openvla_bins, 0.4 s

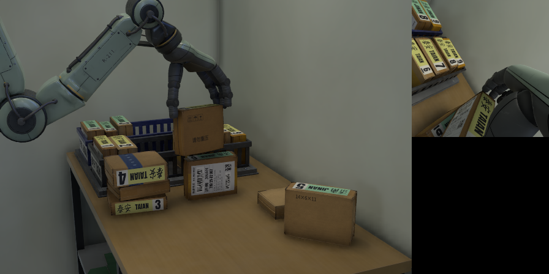R -22 -71 1318, 14 98 15, 74 -20 65, 115, tips 19 -14 146, 27 131 145, 5 129 149, -16 126 145. Base. Camera 521, -1 -96 -27

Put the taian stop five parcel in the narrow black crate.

98 113 183 127 35 103 246 128 128 128 128 128 128 128 128 128 128 128 128 128 128 128
